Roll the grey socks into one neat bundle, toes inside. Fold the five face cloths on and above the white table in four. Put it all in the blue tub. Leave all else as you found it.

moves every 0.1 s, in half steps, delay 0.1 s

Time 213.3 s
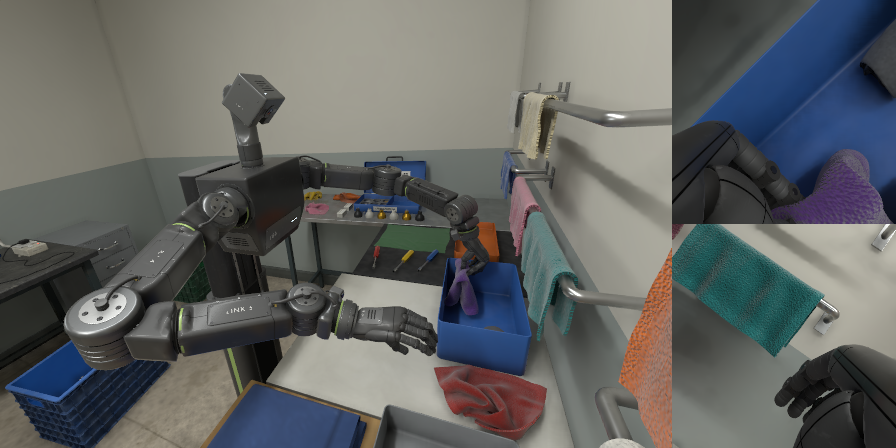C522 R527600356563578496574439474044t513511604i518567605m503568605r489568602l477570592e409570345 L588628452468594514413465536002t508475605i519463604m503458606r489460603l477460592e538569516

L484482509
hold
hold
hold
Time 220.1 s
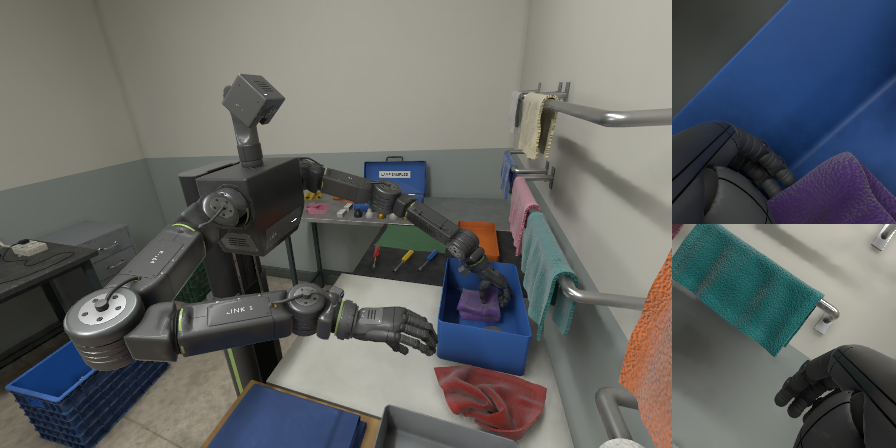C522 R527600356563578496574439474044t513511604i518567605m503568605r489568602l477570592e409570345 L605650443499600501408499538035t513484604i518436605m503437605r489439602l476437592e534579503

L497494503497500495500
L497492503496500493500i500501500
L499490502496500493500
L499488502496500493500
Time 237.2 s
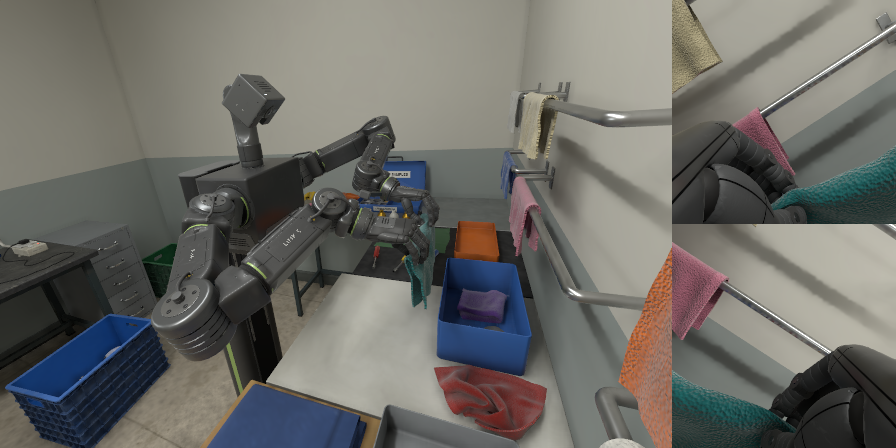C522 R535577390550587502582454466001t513533604i519547605m503547605r490547601l477543592e441570346 L550576427534587463418546534002t513466603i518452605m504451605r490450601l477453592e534529522

R484586542502500508500 L484586542504500507500
R485580537502500508500 L485580537i500510496
R487576535 L486576533502500506500e510542514
R488572532501500504500 L489572530502500506500
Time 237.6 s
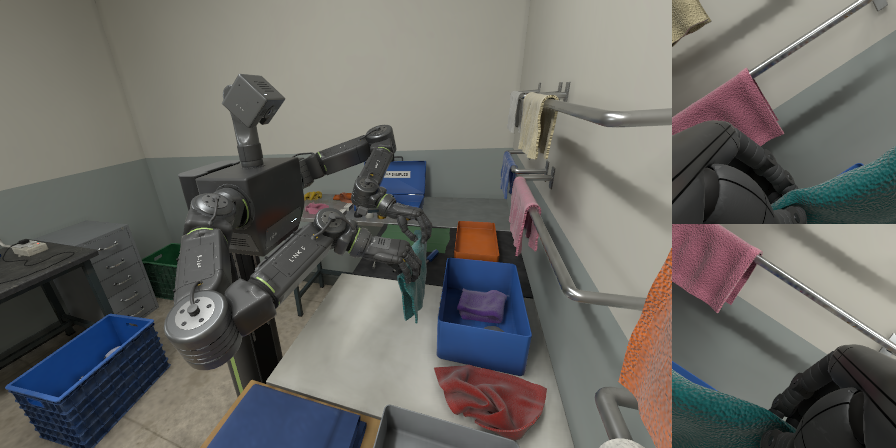C522 R532591397546589503584458465001t513533604i519547605m503547605r490547601l477543592e442577348 L548590434531588465416543534002t513467603i518452605m504451605r490450601l477453592e536537526

R489570530503500503500 L489570530
R489568528 L489568528503500503500
R490566525501500504500 L488566526503500503500e504542507
R490562523e501530512 L490564523
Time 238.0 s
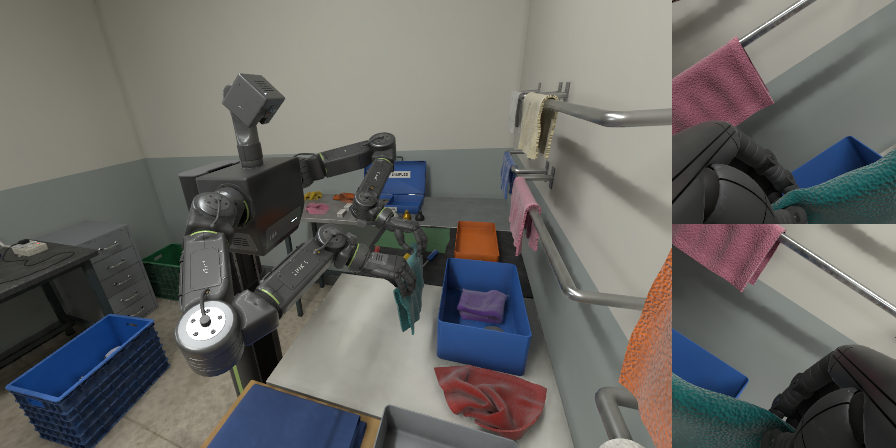C522 R531602401545589504584460465001t513533604i519547605m503547605r490547601l477543592e442583350 L546602438529590466415540535002t513467603i518453605m504451605r490450601l477453592e538544528

R491562521501500504500 L492562523501500504500e503544510
R495556518 L495558520e503544510
R494554516 L496552516501500504500
R495544514501500502500 L497544511
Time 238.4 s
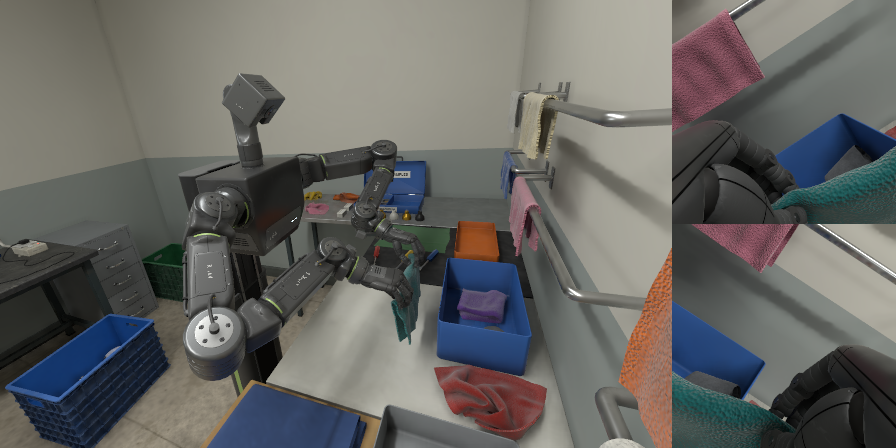C522 R530612404543590505585461465001t513533604i519547605m503547605r490547601l477543592e442588352 L545612442527590467415539535002t513467603i518453605m504451605r490450601l477453592e538550529

R496536509 L496534509
R497524505501500502500 L497524505
hold
hold
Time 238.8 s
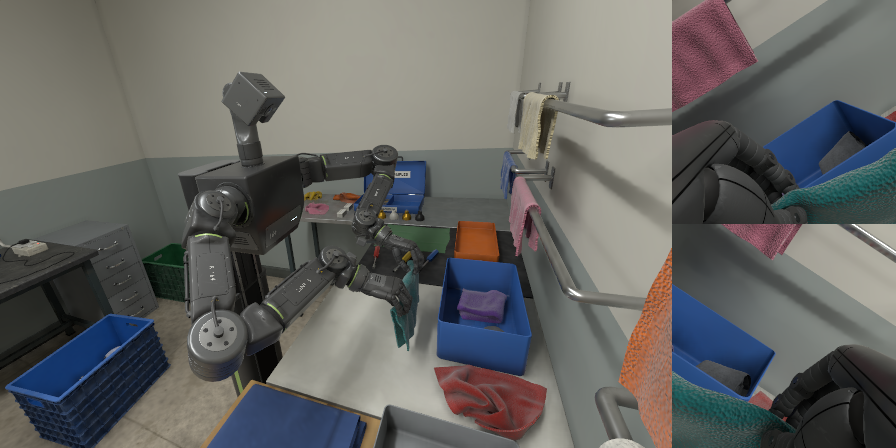C522 R530618406542591505585462464001t513533604i519547605m503547605r490547601l477543592e441591354 L545618443526591467414538535002t513467603i518453605m504451605r490450601l477453592e538555530

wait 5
R500498500 L498498501
hold
hold
hold
hold
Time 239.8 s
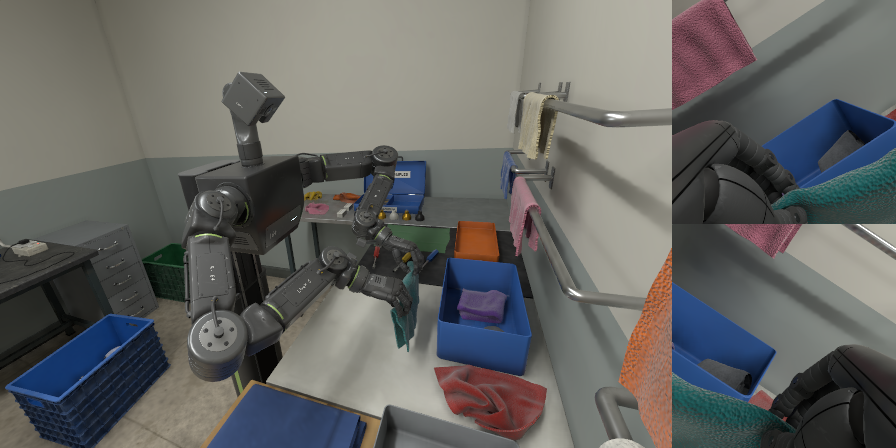C522 R530618405542591505586462464001t513533604i519547605m503547605r490547601l477543592e441591354 L545618443526591467414538535002t513467603i518453605m504451605r490450601l477453592e538555530

R496506501 L498506501
R496514499499500498500 L497514503499500498500
R494524500499500496500 L495524503499500496500
R492534500 L493534506
R490540501498500494500 L492540508498500494500
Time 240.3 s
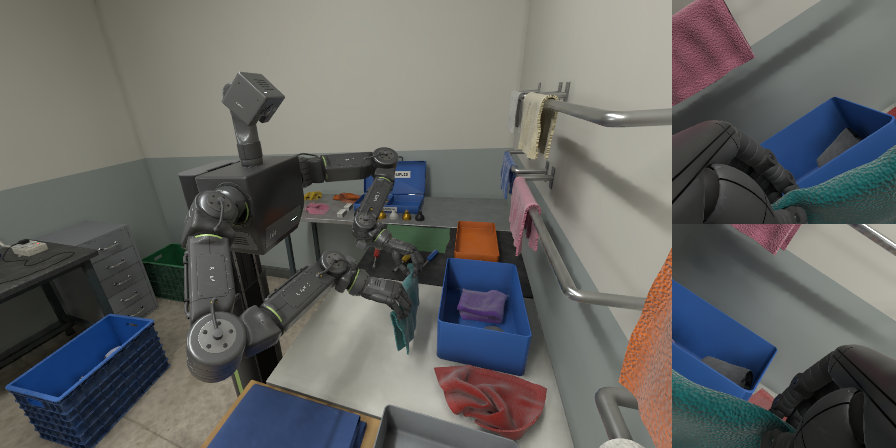C522 R529621405543590505585461464001t513533604i519547605m503547605r490547601l477543592e440592354 L545621443527590467415539535002t513467603i518453605m504451605r490450601l477453592e538557529

R488546501497500495500 L490546509497500495500
R485546504496500493500 L488546508496500493500
R483548507496498493500 L484546509496500493500e491560505
R479546508 L480546510e486568510
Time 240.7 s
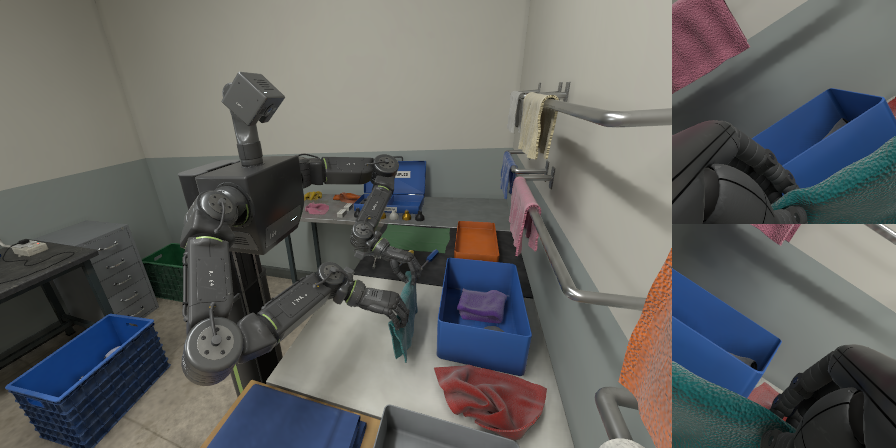C522 R528628405546589503584458465001t513533604i519547605m503547605r490547601l477543592e437595355 L544628444530589465416542535002t513467603i518453605m504451605r490450601l477453592e538563529

R476544511498500494500 L476546511498500494500e482574517
R472544512498500494500 L472544512498500494500e480570520
R469544515498500494500 L469544515496500493500e476570519
R466542513497500495500 L467542515e472568520
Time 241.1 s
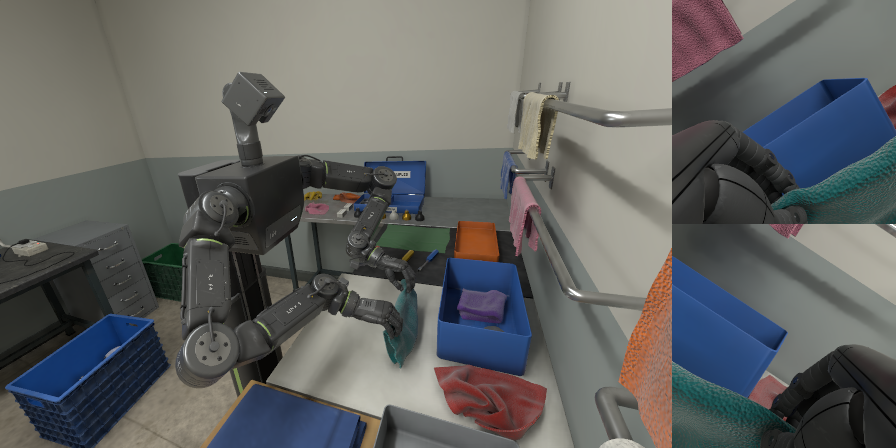C522 R524635407549587503583455466001t514533604i519547605m503547605r490547601l477543592e433599357 L540635445533588464417545534002t513467603i518452605m504451605r490450601l477453592e536574531

R465538516496500493500 L465540516497500495500e470566520
R463536516 L465538516498500494500e464572526
R463536516497500495500 L463536516498500492500e456576530
R463534516497502495500 L463532516e447578533
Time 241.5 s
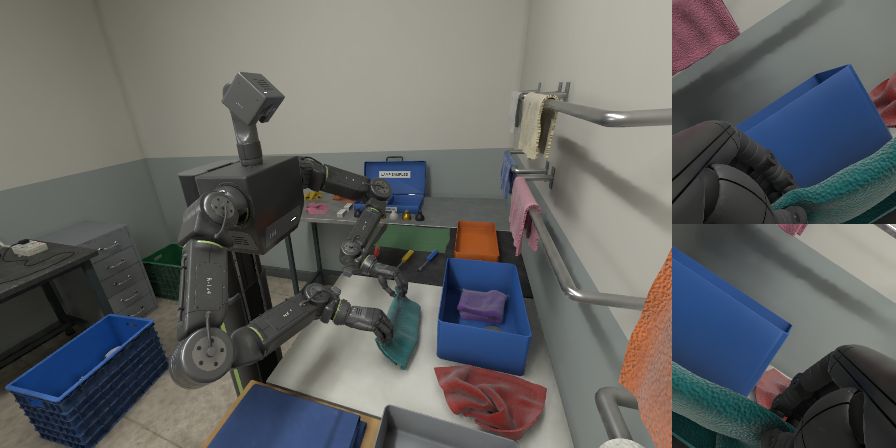C522 R519642409551586501581452467001t514533604i519547605m503547605r490547601l477543592e429602359 L535642448535586463419548534002t513467603i518452605m504451605r490450601l477453592e531585534

R461532517 L461532517500498494500e445574533
R459530517495502497500 L460530519500498494500e442568532
R457528518495502497500 L457528518500498494500e441564528
R457526518495502497500 L455526518500498494500e441558528
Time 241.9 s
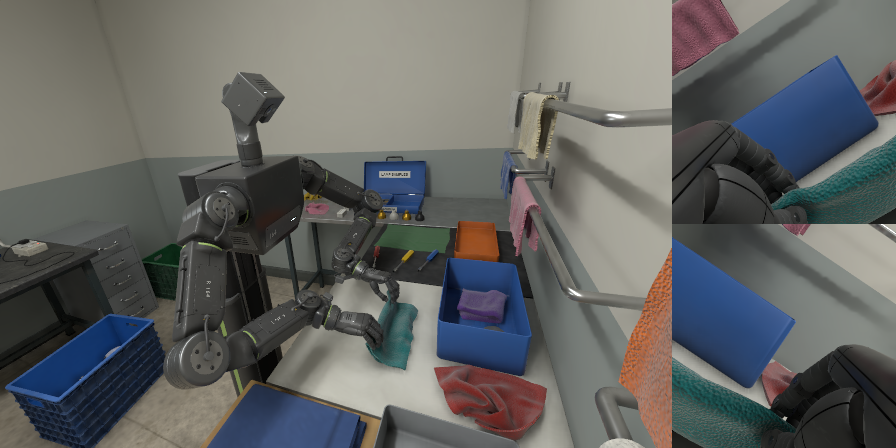C522 R513647411553585499580449467001t514533604i519547605m503547605r490547601l477543592e426605361 L529647450539585464420550533002t513467603i518452605m504451605r490450601l477453592e523597540

R456526520495502497500 L455526518500498494500e440552524
R456524520495502497500 L456524520500498494500e440548524
R456522520495502497500 L455524518503498495500e440544522
R456520520495502497500e466520521 L457520518503498495500e441540520
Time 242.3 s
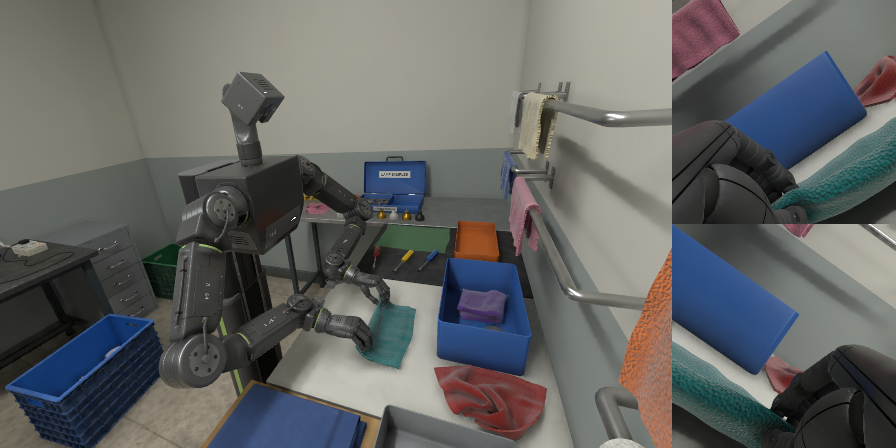C522 R506651414555584496578447467001t514533603i519547605m503547605r490547601l477543592e422607363 L522651453542584464422553532002t513467603i518452605m504451605r490450601l477453592e513606544

R459516517496502499500e459522525 L459518515503496495500e446536516
R466514513496502499500e459520524 L466512513e454528514
R474510511e468516519 L474510511e466520511
R483506507e479510514 L483506507
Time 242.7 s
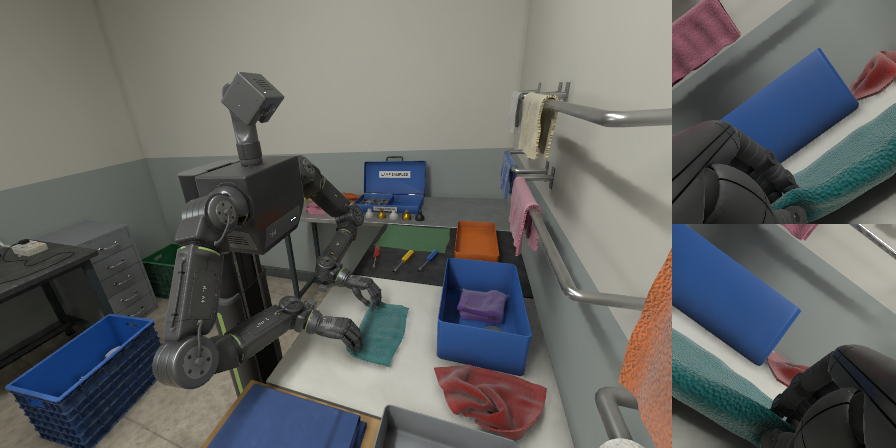C522 R500654417555583493578446468001t514533603i519547605m503547605r490547601l477543592e416610366 L516654455544583466422554532002t513467603i518452605m504451605r490450601l477453592e504612547

Re489506507 L491502505499500498500
hold
hold
hold
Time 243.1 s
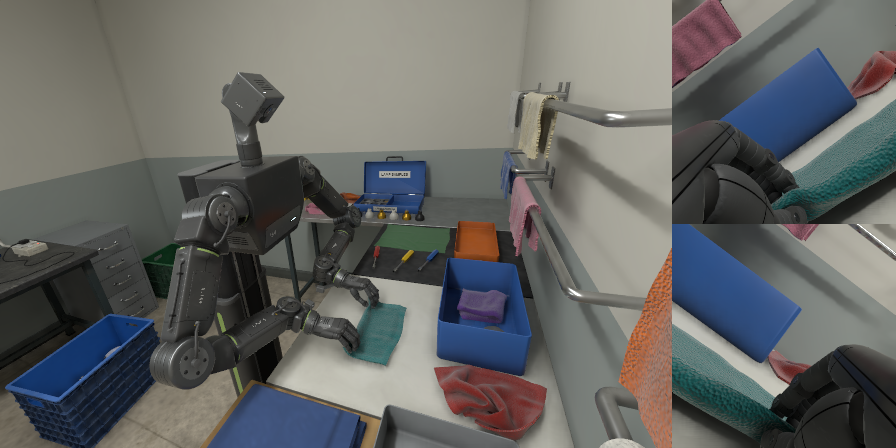C522 R499654417555583493578446468001t514533603i519547605m503547605r490547601l477543592e414612368 L515654456545583466422555532002t513467603i518452605m504451605r490450601l477453592e502614548

Rr500501501 Li499509497
Rt500506497i499497498m500501499r500505501l498506501 Lt500497499i499500500m500497500r499494501l498493502
Rt499490500i499510500m500512500r500511501l498517501e493502506 Lt499516502i500484501m499484501r499482502l497482502e488504503
Rt499479501i499519500m500516500r500519501l500524500 Lt499529501i500474500m500480500r500478501l499475500
Rt500477501i499520500m500516500r500515500l501519499 Lt500530501i500475499m500478500l501481499
Rt500484501i500512500m500511500r500510500l501511499 Lt500519500i500485499r500489499l501488498
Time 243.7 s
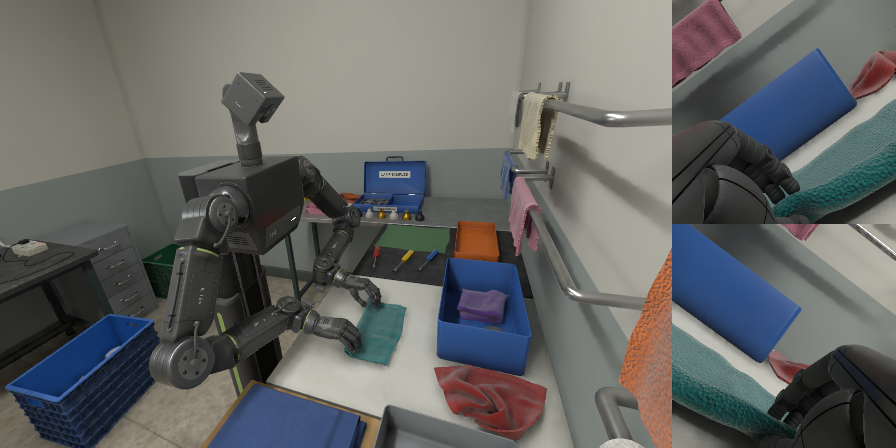C522 R499654417555583493578446468017t513526604i518556605m503556605r490558602l475558593e413612368 L514654456545583466422555532027t513479605i518439606m503438606r489435603l475437594e501614548

Rt500493500l501505499 Lt500514500r500494499l501494498
Rt500493500 Lt499515499i500499500l501496498
L498504501t499516499
Rt499492501 Lt499518499
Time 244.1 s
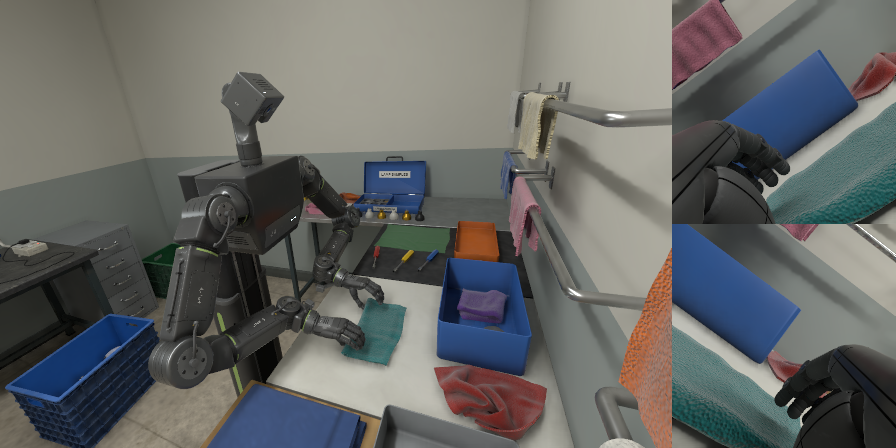C522 R499654417555583493577446468039t513515604i518568605m503567605r490568602l477569592e413612368 L515654456545583466423555532050t513488605i518424605m504425606r490424602l477426592e501614549

Rt499492501 Lt499519499
Rt499491501 Lt499520498
Rt499490500 Lt500521497
Lt499521497
